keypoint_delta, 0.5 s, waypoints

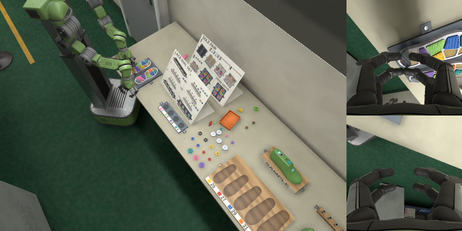R -432 1526 1013, -11 98 -17, 84 0 -55, 36, tips 18 -26 131, 18 26 131, -18 26 130, -18 -26 131. L -456 1533 1262, 4 98 -19, 98 0 20, 12, tips 18 16 131, 18 -13 131, -18 -7 131, -18 5 131. Base. Camera 1593, -7 88 48, 100 8 0

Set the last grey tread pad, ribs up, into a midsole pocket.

R500500500496500502503500497t500499500i500500500m500500500r500500500 L504518469475500490499500506t500496498i500505497m500504498r500495497
